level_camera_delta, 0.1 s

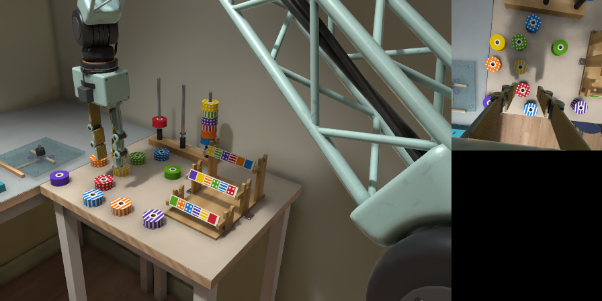R -287 499 935, 3 100 2, 83 -1 -56, 60. Base. Camera 596, 3 44 90, 100 -7 0

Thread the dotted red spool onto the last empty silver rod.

R483529492499500503499 B500500500
